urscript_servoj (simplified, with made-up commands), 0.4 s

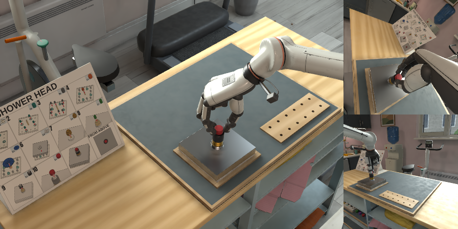R joints -8 -8 112 13 57 -65, 532 165 996, 0 -1 -100, 71 71 -1, 17, tips 22 48 176, 34 86 178, 9 85 177, -15 61 79, -31 60 72. Torso joints 374. Base. Camera -118 938 2008, 54 -48 -69, -67 -75 0
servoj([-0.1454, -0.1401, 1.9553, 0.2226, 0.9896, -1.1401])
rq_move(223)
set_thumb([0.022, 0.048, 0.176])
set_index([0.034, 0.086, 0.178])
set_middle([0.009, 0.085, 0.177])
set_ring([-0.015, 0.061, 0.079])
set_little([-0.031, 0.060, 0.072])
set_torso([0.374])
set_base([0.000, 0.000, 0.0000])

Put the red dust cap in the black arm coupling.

servoj([-0.1449, -0.1402, 1.9562, 0.2231, 0.9894, -1.1407])
rq_move(218)
set_thumb([0.021, 0.045, 0.176])
set_index([0.034, 0.087, 0.178])
set_middle([0.009, 0.087, 0.177])
set_ring([-0.014, 0.060, 0.079])
